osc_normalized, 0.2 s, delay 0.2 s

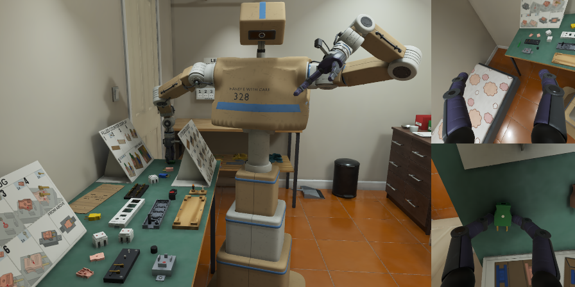R -244 -579 17, 0 0 -100, 100 6 0, 31, tips 0 -25 146, 0 23 146. L 439 237 523, 71 -42 -57, -67 -66 -35, 126, tips 0 75 146, 0 -74 147. Base. Camera 1472 264 587, -92 -30 -24, -31 95 0

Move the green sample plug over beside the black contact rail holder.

[0.040, -0.016, 0.079, 0.002, 0.000, 0.055, 0.84, 0.000, 0.061, -0.029, 0.000, -0.086, -0.054, -0.002, 0.000, 0.001, 0.000, 0.000, 0.000, -1.00, 0.000, 0.000, 0.000, 0.000, 0.000, 0.000, 0.000, 0.000, 0.000]
